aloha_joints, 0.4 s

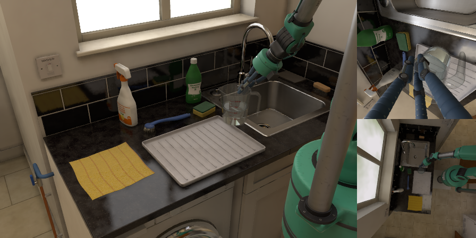R joints 22 -12 47 114 77 25 127, 586 -92 339, 51 24 -83, -49 -71 -51, 11. Torso joints 208. Camera -350 802 953, 73 -45 -51, -53 -85 -1
[0.384, -0.210, 0.813, 1.997, 1.336, 0.440, 2.218, 0.08, 0.208]

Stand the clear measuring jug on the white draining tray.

[0.187, -0.265, 0.847, 2.039, 1.448, 0.397, 2.218, 0.00, 0.208]
